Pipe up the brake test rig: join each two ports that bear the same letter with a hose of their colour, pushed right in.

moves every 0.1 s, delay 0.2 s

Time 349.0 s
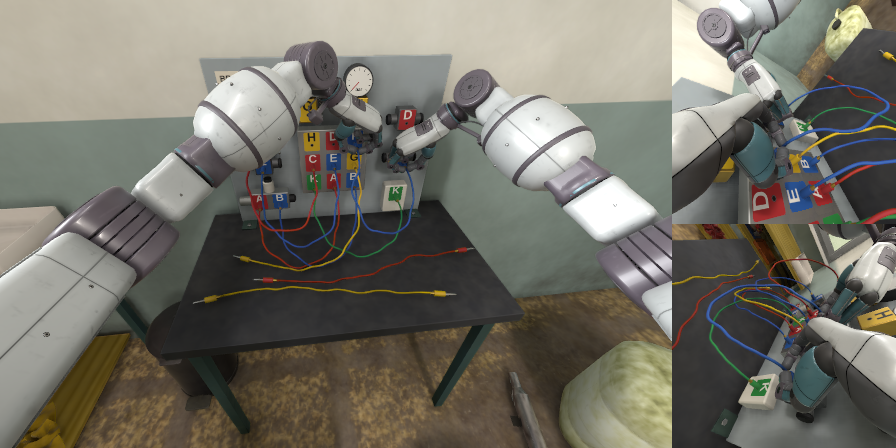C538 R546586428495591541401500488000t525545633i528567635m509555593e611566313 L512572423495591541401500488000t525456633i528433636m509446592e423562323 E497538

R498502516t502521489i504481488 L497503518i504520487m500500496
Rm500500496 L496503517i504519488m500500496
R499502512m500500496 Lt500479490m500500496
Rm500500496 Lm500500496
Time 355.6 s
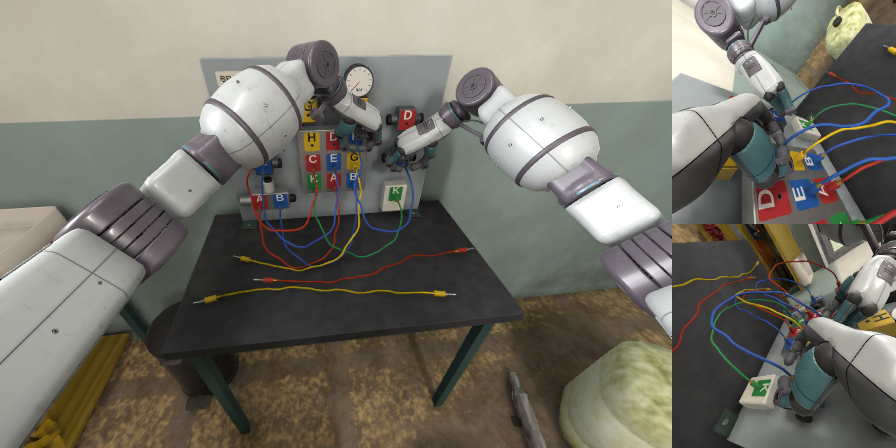C538 R547585426495591541401500489010t524536634i526580635m509554593e613567312 L512572426494591541401499488000t527454632i528435634m509446580e426561323 E497538

hold
hold
L499501507
L499501509
hold
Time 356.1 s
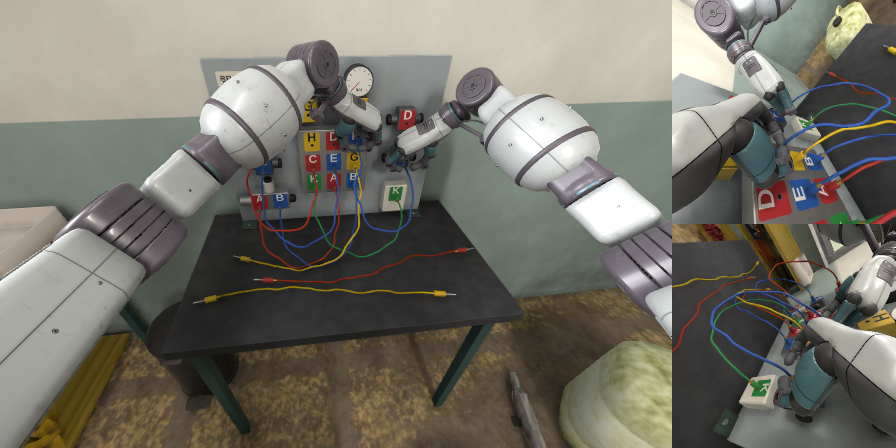C538 R547585426495591541401500489010t524536634i526580635m509554593e613567312 L512572427494591541401499488000t527454632i528435634m509444579e426561323 E497538

hold
hold
R500495498e506495498 L500500502t501480490e497496500
R500488491 L500498496500500500500t499487494i502509494m500501504
R501485480 L501493489t498500499i500495499m500500507
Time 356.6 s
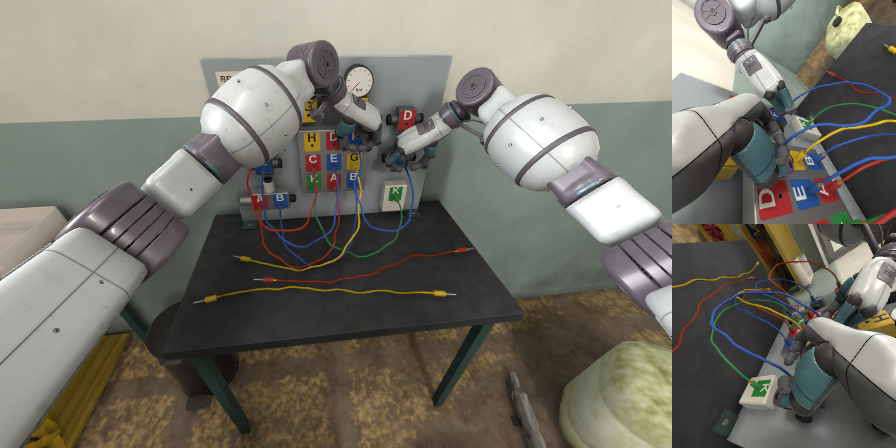C538 R547585426495591541401500489010t524536634i526580635m509554593e614566312 L512572427494591541401499488000t527454632i528435634m509444579e425561323 E497538

R503486470500501499500 L503487482t498508501i498487500m500502510
R506487460 L505481470t499510502i498486501m500500508
R509488453500502500500 L505479462t500509501m500500507
R514494452499505501500e539504466 L504484454t500504500i500497501m500500504
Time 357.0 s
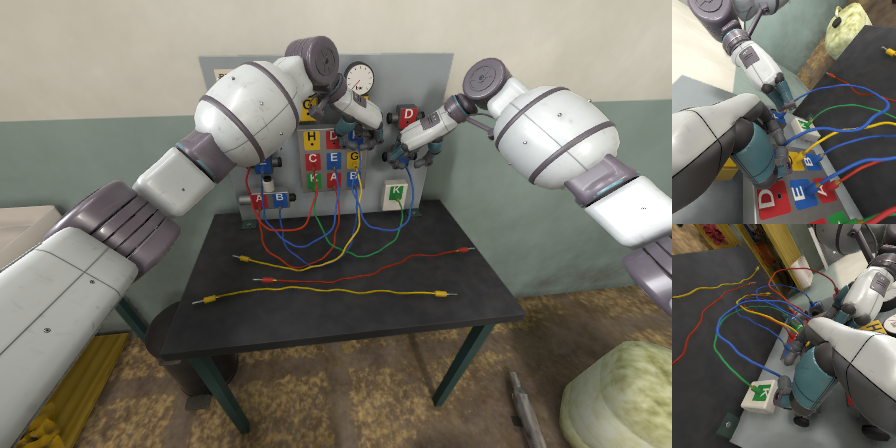C538 R547579416497591541401501490010t524536634i526580635m509554593e622566304 L513569421494591541401499488001t524458633i527426634m509445587e422560321 E497538

R518499455499509502500e541502462 L502489448499498500500t500500499
R523503459498513502500 L496494444499495500500i500501500
R526506462498515502500 L488498443499491499500
R527508468498517503500 L480501445499488499500
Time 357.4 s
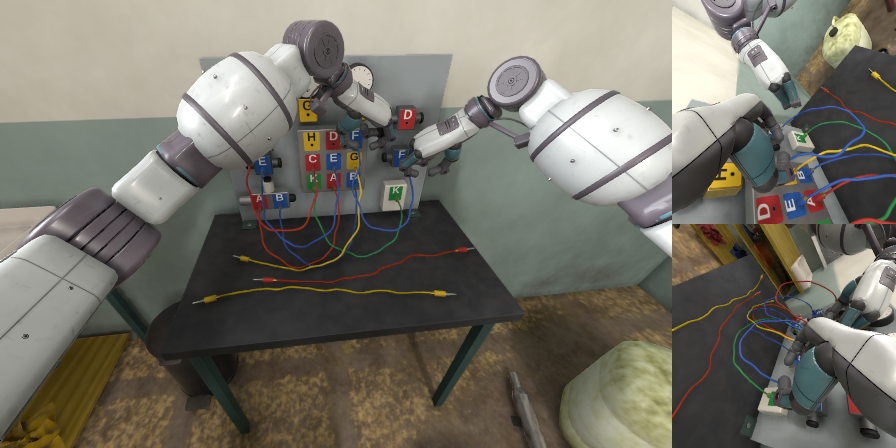C538 R553577398499591542400500499010t524536634i526579635m509554593e638567290 L514563402493591542401499486010t524463633i526420636m509446593e412563318 E497538

R526511474499517502500 L475505447498486498500e463511482
R524515482499517502500 L472509450498484498500e462510480
R522517488499517502500 L470513452498482498500
R520521495498517502500 L467518458498481498500
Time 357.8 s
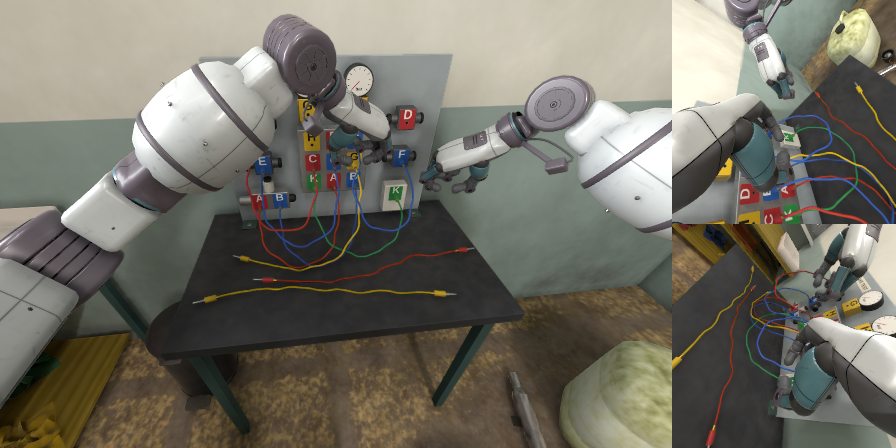C538 R564581386506592539402497522010t524536634i526579635m509554593e651567274 L506563380489591540405502470009t524463633i526420636m509446593e396569311 E497538

R520523500499517502500 L464523465498480498500
R519525505499517502500 L461529474498479498500
R518525507499518501500 L461533481498479498500
R517526509499518501500 L461537488498479498500
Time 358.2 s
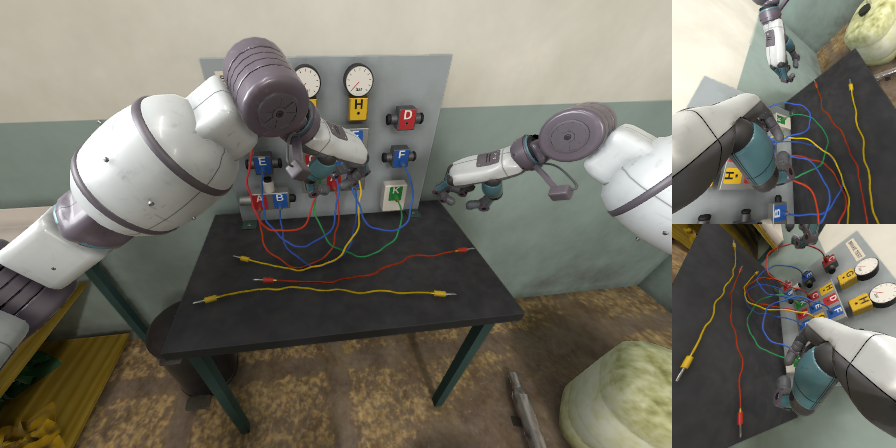C538 R573590384512593535411494545010t524536634i526579635m509554593e655567266 L492571364482592536416504446009t524463633i526420636m509446593e383576301 E498538

R517526509499517501500 L461539492498479499500
R517527509499517502500 L460539495499479499500
R518527510500518501500e500505497 L460539495499479499500
R517527510500518501500 L460539495499479498500
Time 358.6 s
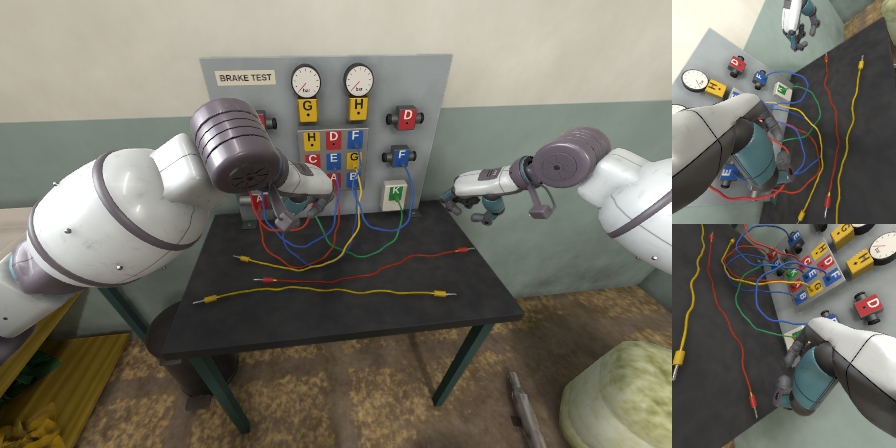C538 R580600387517594529424493565010t524536634i526579635m509554593e656570264 L476586359476593527436505424009t524463633i526420636m509446593e373584290 E497538

R517526510500517501500 L461539495499479498500e480514471
R517526509499517501500 L461539495500479498500
R518527509499517501500 L461539495500480499500
R518526510500518501500 L461540497499480499500
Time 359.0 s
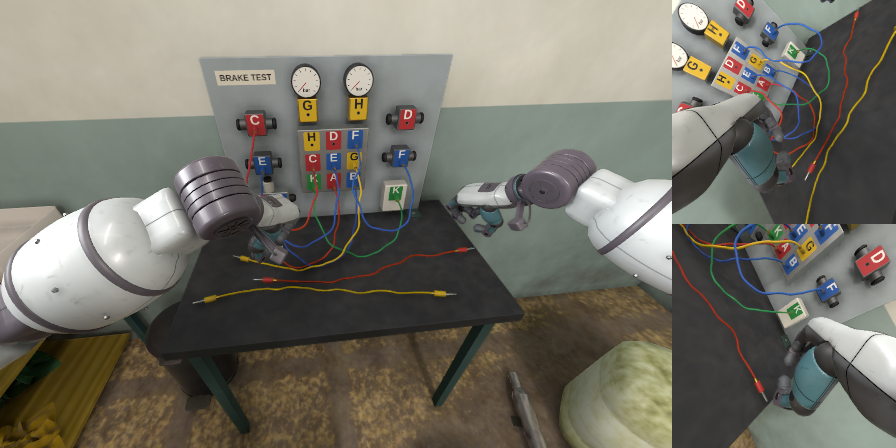C538 R587611391521595523443493582010t524536634i526579635m509554593e655573263 L460601356472594519461507408009t524463633i526420636m509446593e365590277 E497538

R517526510500517501500 L464539501499480499500
R516525509499516501500 L475539512499480498500e502514490
R515523508499515501500 L487537523500482498500
R513519506500512501500 L497531527500486499500
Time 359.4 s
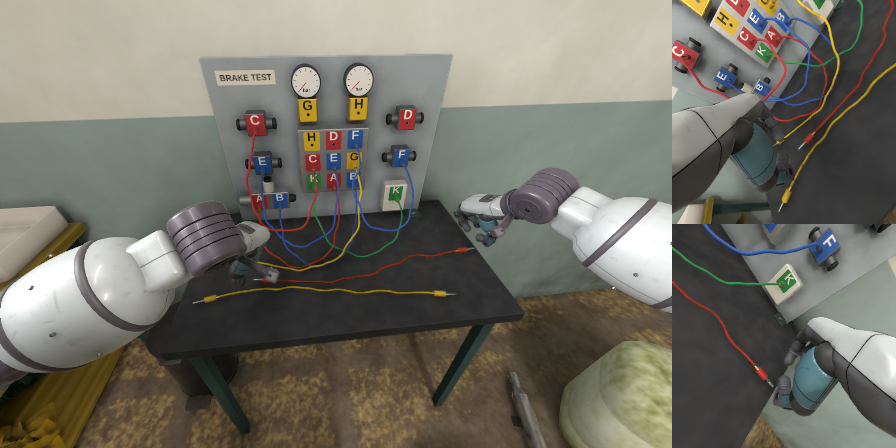C538 R595622395524596517464493593010t524536634i526579635m509554593e653579264 L445617355471595510488506401009t524463633i526420636m509446593e362596268 E497538

R508514505500509500500 L501522522500491500500
R505505503 L502510513500495500500
L501503505
R500499499
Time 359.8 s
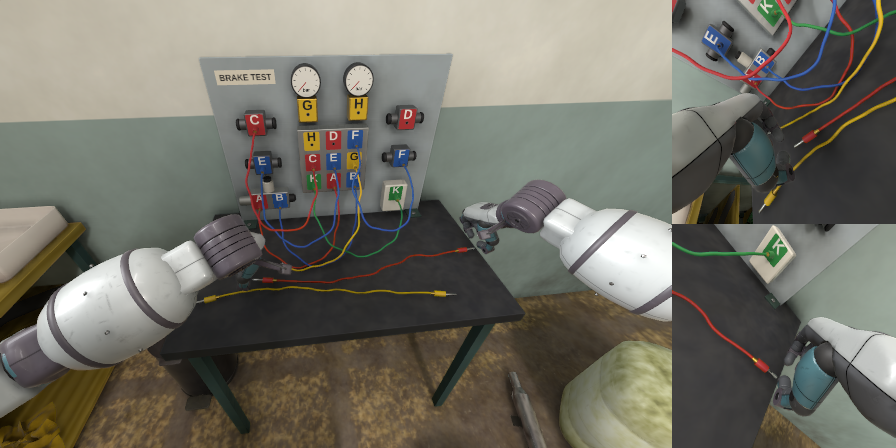C538 R599629397524596512480493598010t524536634i526579635m509554593e650582265 L442628364471596504506506400009t524463633i526420636m509446593e368601271 E497538

hold
hold
R496502500 L509504501497503500500
R491504499 L518508502493506500500
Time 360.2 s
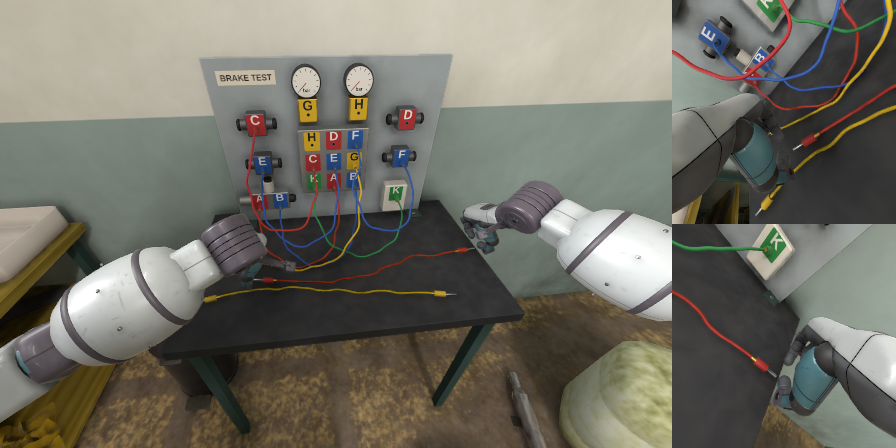C538 R599629397525596512480493598010t524536634i526579635m509554593e651582265 L443629365471596504507506400009t524463633i526420636m509446593e368601272 E497538

R487505498 L524512502491508500500
R487506498501501500500 L522514502492507500500
R486506497 L513515502495504500500e509502508
R486507497 L505513504
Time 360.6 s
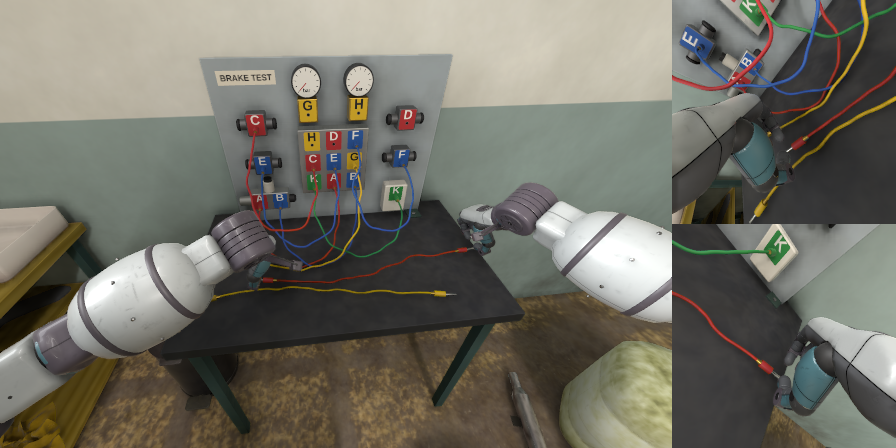C538 R596630396525596512480493598010t524536634i526579635m509554593e649584266 L450632365471596497499497400009t524463633i526420636m509446593e374603276 E497538

R489507498 L500508508
R492509499 L500503511501500500500
R496510499 L501501508504500500500
R499510500 L502503502507500500500
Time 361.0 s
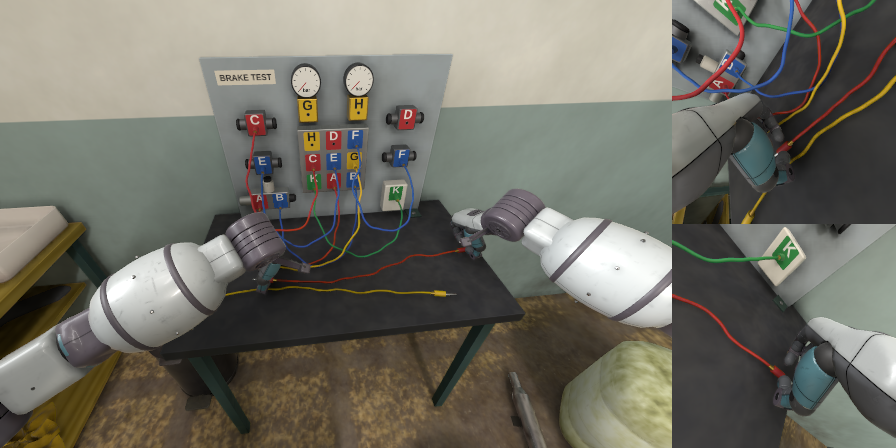C538 R591633395525596512481492598010t524536634i526579635m509554593e648586267 L452637367471596495497494400009t524463633i526421635m509446593e376603278 E497538

R500508500 L503503496507500499500
R500507500 L502503494505500499500
L502502496503500500500
L501502498
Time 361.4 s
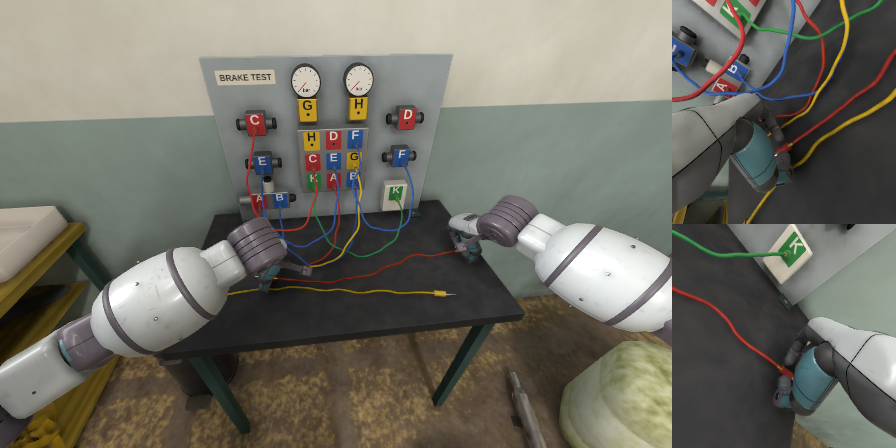C538 R590636395525596512481493598010t524536633i526579635m509554593e647588267 L453637368472596502497502400009t524463633i526420635m509446593e375605276 E497538

hold
hold
R500504500t500502500i500497500 Lt500498500i500503500
R500505501t501503500i501495500 L501503500t500497500i500505500
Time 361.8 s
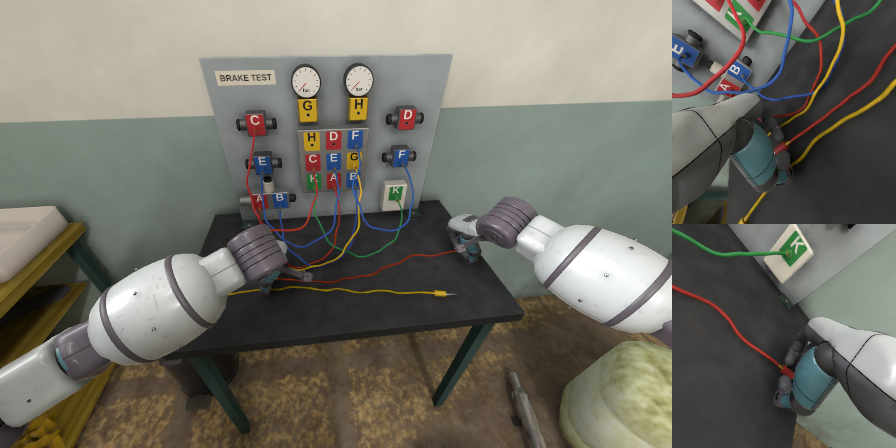C538 R590637395525596512481492598010t524537633i526579635m509554593e647588267 L453637368471596504497504400009t524463633i526420635m509446593e374605275 E497538

Lt500497500
Rt501503500i501496500 Lt501497500i501505500
Ri500496501 Lt501497500i501505500
Rt500502501i500496501 Lt501497500
Rt500503501i500496501 Lt500496500i500504501
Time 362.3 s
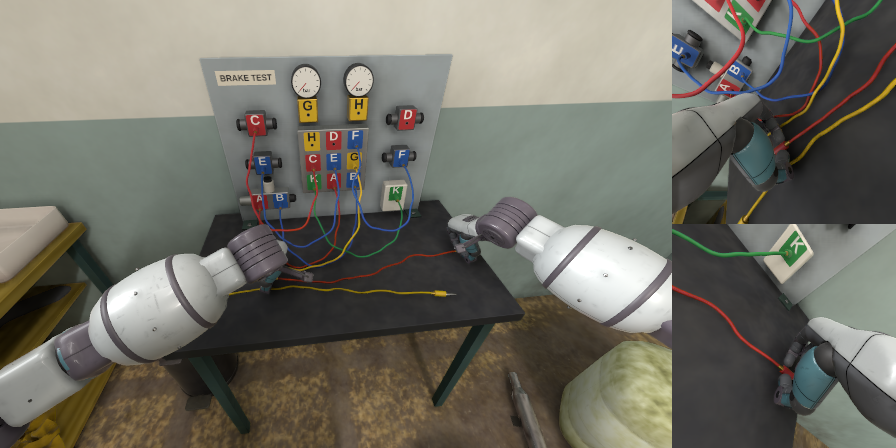C538 R590637396525596513481492598004t524540633i527575634m509554593e647588267 L453637368471596504497504400004t524460633i527426635m509446593e375605275 E497538

Rt500504500i500496500 Lt500500499i499500501
Rt500501499i500499499 Lt501496498i501504499m500500498
R500504499t501505497i501495497m500500497 L500501500t502491496i502509496m500501496
R493498496t502509496i502491496m500499496e501497501 L502493499t502487495i502511495
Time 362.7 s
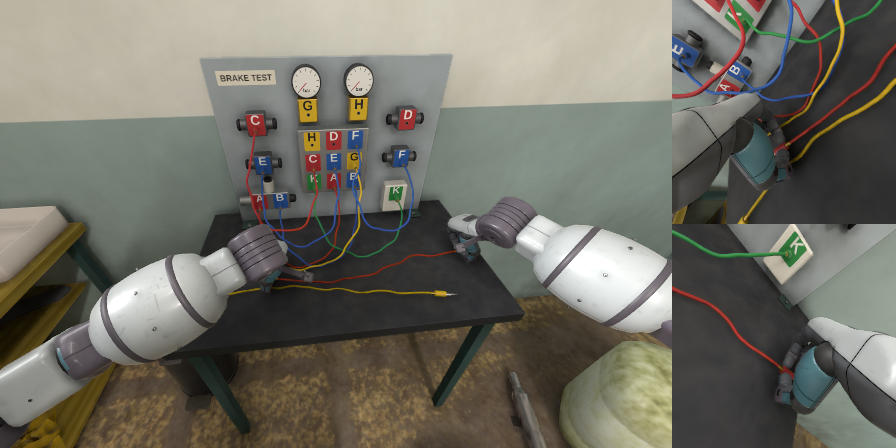C538 R590637396524596513481492598000t524542633i527572635m509554593e647588267 L454637368471596504497504400001t524459633i527429635m509446593e375605275 E497538

R485491493t502510496i502490496e500496503 L506484498m500500496
R480484490i502490496m500500496 L509476490500502500500t501490496m500500496
R479481487t501507497i501492496m500500496 L510475479t501494498i501507497m500500496
R479479478500498500500t500504499i500495498m500500496 L511478465500503501500t501495498i501505497m500500496e494495499
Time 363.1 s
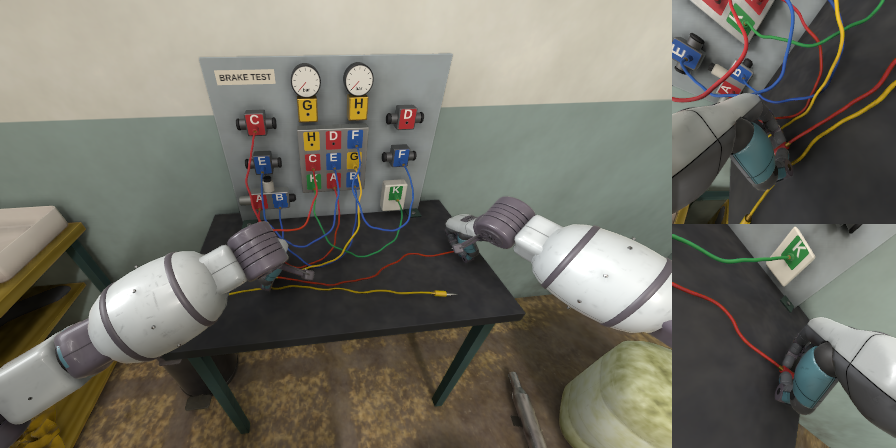C538 R586635393525596512481492598000t524543632i528571635m509553589e647587268 L455633367471596504497504400000t524457633i527429636m509446588e375604277 E497538

R480478469500496500500t501504499m500500496 L512481457499505501500t501494497i501506496m500500496
R483479458499495499500t501505498m500500496 L512480453499506502500t501492497i501508496m500500496
R485478453499494498500t501506498i501494497m500500496 L513476455499507502500t501491496i502509495m500500497
R487473453499491498500t501508497i501493496 L515469462498509502500t501490496i502510495m500499497e500491508
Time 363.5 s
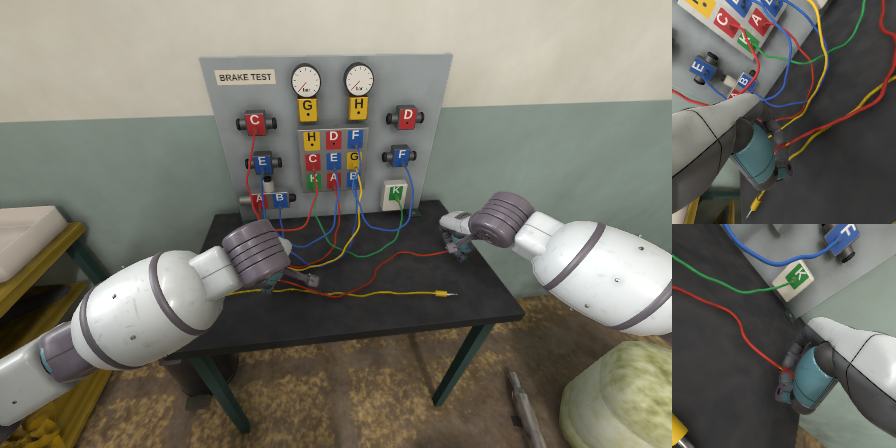C538 R578626383525596514477492597000t524543633i527571635m509554584e650584264 L459624353471595506491504400000t524457633i527429635m509446582e373602275 E497538

R488466459498488498500t502509496i502491495m500501498 L517462471498512503500t501489495i502511494
R490457471498485497500t502510496i502490495m500501498e515471492 L517455483498514503500t502489495m500498498
R491450483498483496500t502511495i502489494m500502498e511471499 L517453493498515504500
R493446494498482496500 L517450501498515504500
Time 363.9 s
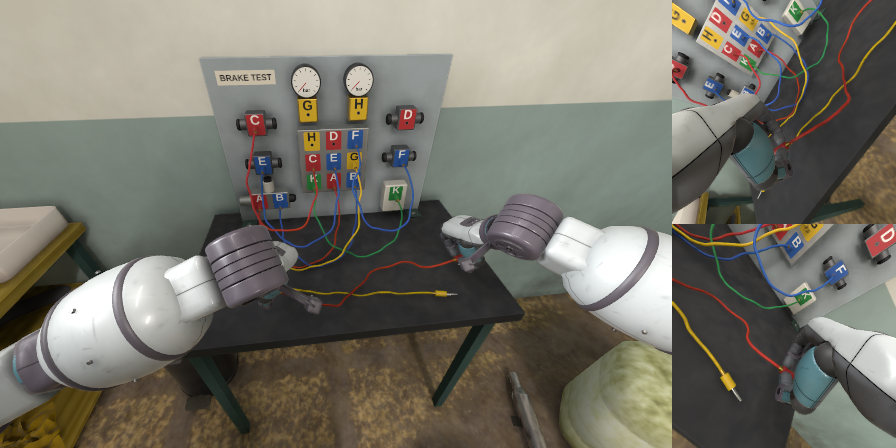C538 R573615366526595517464494593000t524543633i527571635m509554580e657575258 L466611339469594510477503403000t524457633i527429636m509445579e373598280 E497538

R494444501498481496500i502488494 L517451505498516503500
R493447505498480496500 L518453511498517503500t501492497i502508496e508462530
R489451507498480497500 L519457516498517503500t501494497i501507496e504453529
R483460509498480497500 L520463522498517504500t501492497i501508496e508460526
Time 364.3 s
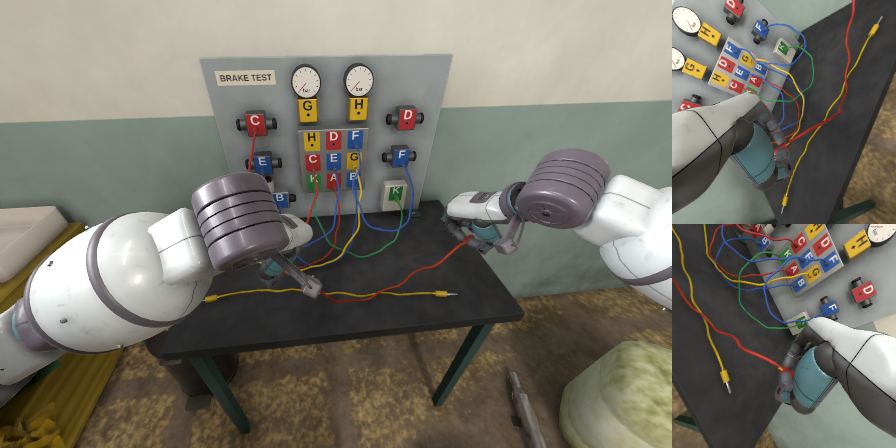C538 R570593363528593523441498581000t524543633i527570635m509556579e658567261 L472592339467593515456499410000t524457633i527429636m509444578e378587292 E497538

R476470511498481496500 L523472528498518503500t501491496i501509495e515475521
R469480515499481495500 L525482536498518503500t501490495i502510494e518485519
R464487517499481496500 L525489541499518503500t502489495i503512494
R461492517499481496500 L523494542499517503500
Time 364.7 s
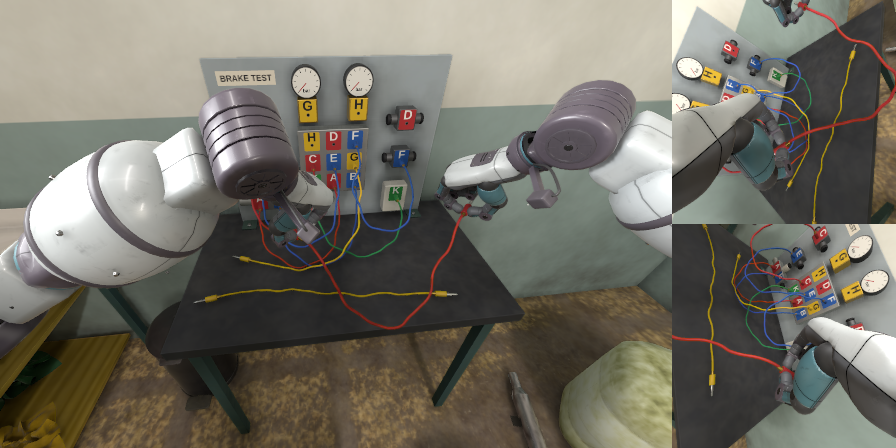C538 R562578367526592528422503562000t524543633i527570636m509556579e652566274 L481578349466592521436493423000t524457633i527429636m509444578e383574302 E497538

R463495516499483497500 L522496539500515502500
R469497513499486497500 L518498531500512501500
R478498509500490498500 L513499523500509501500
R488499504500495499500 L507499512
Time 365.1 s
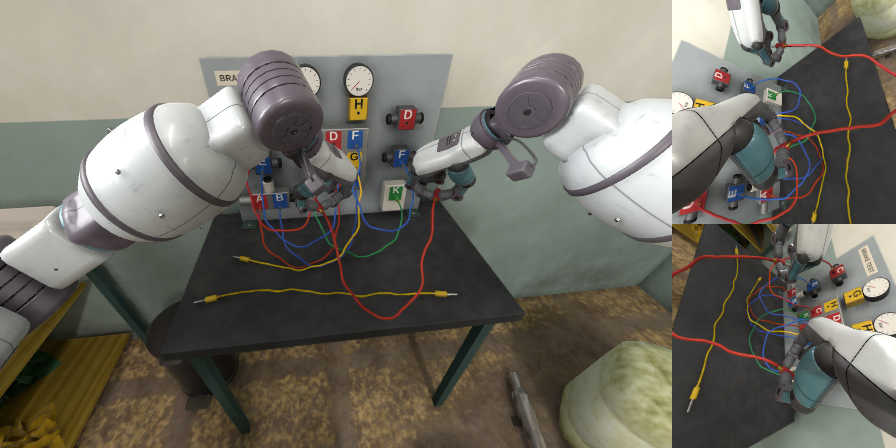C538 R547575374524591534409509540000t524543633i527570636m509556579e641567287 L490575365467590526421489440000t524456633i529430636m509444578e391571308 E497538

L502500504
R500499500t502508497i502492495 Lt502491495i500509494
Rt501505499i501494497 Lt502494497i499506496
Lt502496498i499505497
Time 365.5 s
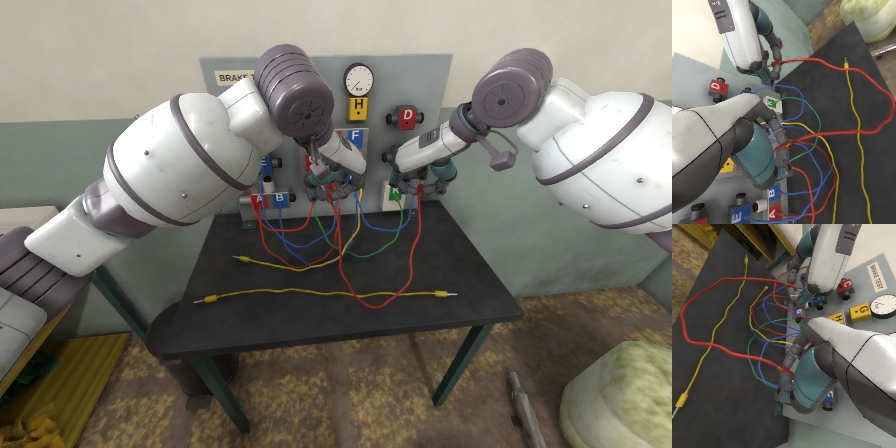C538 R543574376523591535407511534000t524543633i527570636m509556579e638568290 L493575370467590528418488444000t524456633i529430636m509444578e393570309 E497538

Rt501505498
Lt501495498
hold
hold
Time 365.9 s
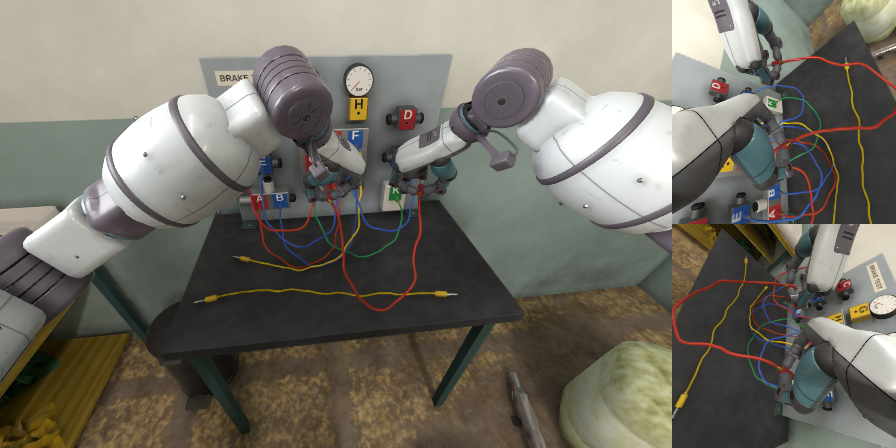C538 R543574376523591535407510534000t524543633i527570636m509556579e638568290 L493575370468590528418488444000t525457633i527430636m509444578e393570309 E497538

hold
hold
hold
hold
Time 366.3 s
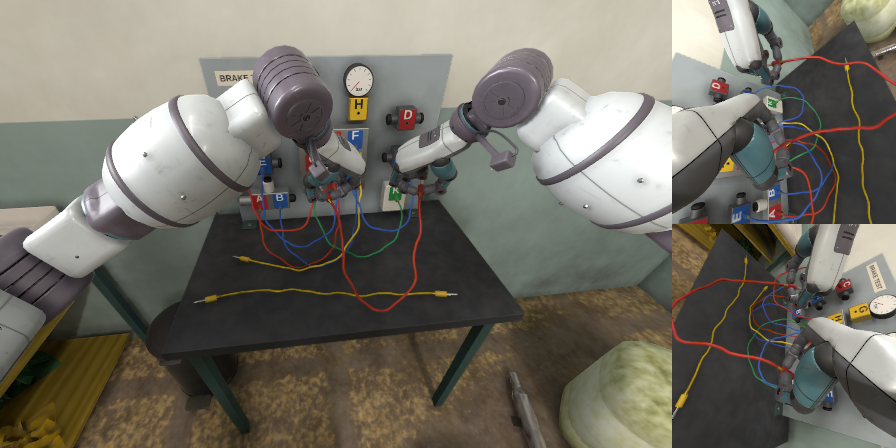C538 R543574376523591535407510534000t524543633i527570636m509556579e638568290 L493575370468590528418488444000t524457633i527430636m509444578e393570309 E497538

hold
hold
hold
hold
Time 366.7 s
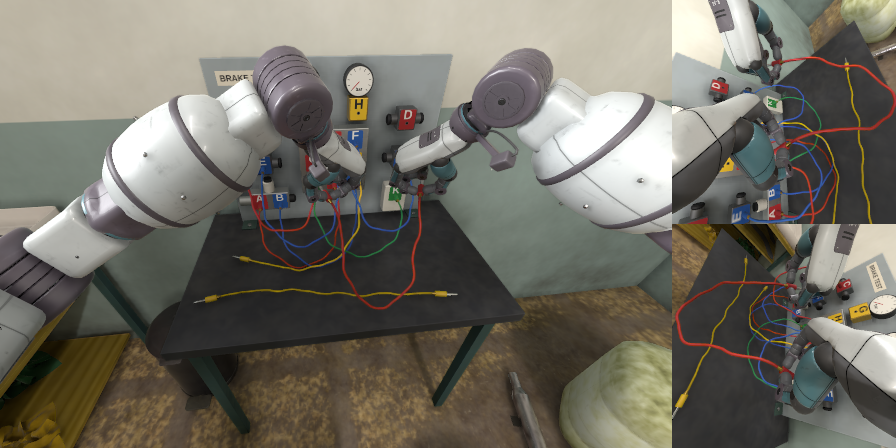C538 R543574376523591535407510534000t524543633i527570636m509556579e638568290 L493575370468590528418488444000t524457633i527430636m509444578e393570309 E497538

hold
hold
hold
hold
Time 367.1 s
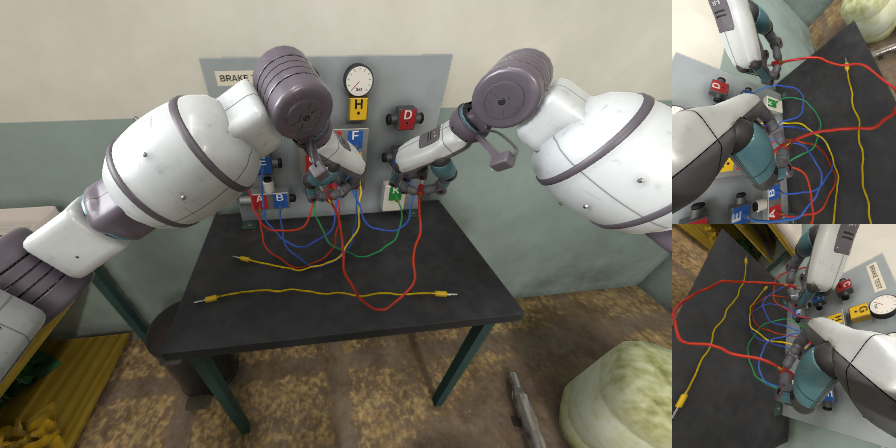C538 R543574376523591535407510534000t524543633i527570636m509556579e638568290 L493575370468590528418488444000t524457633i527430636m509444578e393570309 E497538

R502496511500496501500 L502499511500504499500
R504491523500492502500 L503498524500508498500
R506486537500489503500i501494496e489493514 L505498537500511496500
R506485544500487504500t502507497i502493495 L506499545500513496500t501493498i501506497
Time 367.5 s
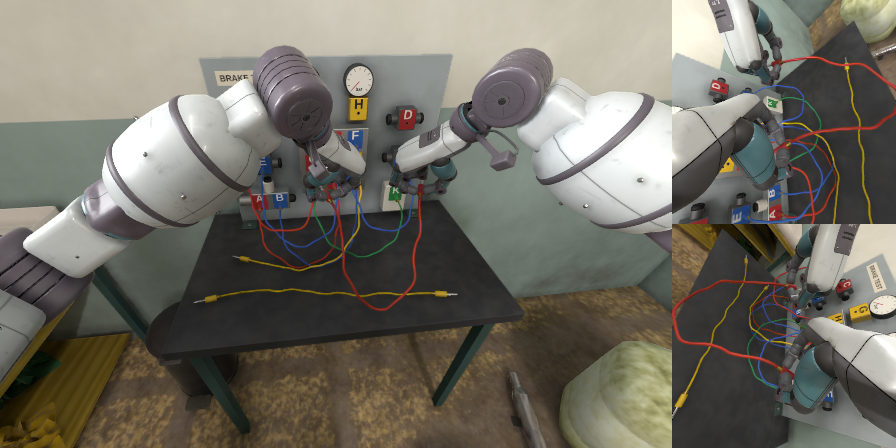C538 R543573379521591536405510531000t524543633i527570636m509556579e637567292 L493575373469590530416489447000t524457633i527430636m509444578e394570310 E497538

R507481549500486504500t502508497i502491495 L506498549501515495500t501492497i501507496e511496507
R507481550500486505500t502509496 L506496551501516495500t501491496i501508495
R508480550501486505500t502510496i502489494 L506496551501516494500t502490496i502510495
R507483549501486504500t502512495i502488493 L506497550501515495500t502489495i502511494
